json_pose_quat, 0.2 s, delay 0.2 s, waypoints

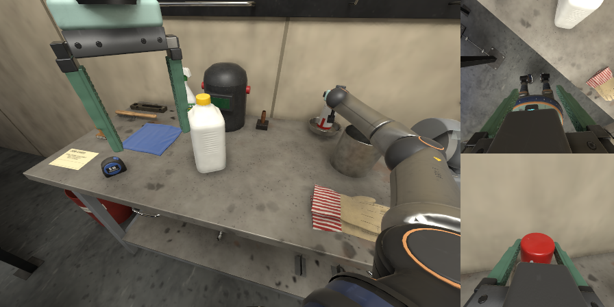R 529 -815 1097, 49 -83 -27, -86 -51 0, 65. L 344 -50 1259, 0 0 -100, 0 -100 0, 80. Camera 114 -43 1391, 66 -38 -65, -50 -87 0
{"right": {"position": [0.529, -0.815, 1.097], "rotation": [0.301, 0.692, -0.395, 0.524], "gripper": 0.065}, "left": {"position": [0.344, -0.050, 1.259], "rotation": [0.000, -1.000, 0.000, 0.000], "gripper": 0.080}}

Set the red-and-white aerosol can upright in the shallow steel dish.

{"right": {"position": [0.529, -0.815, 1.076], "rotation": [0.301, 0.693, -0.395, 0.523], "gripper": 0.055}, "left": {"position": [0.344, -0.049, 1.259]}}
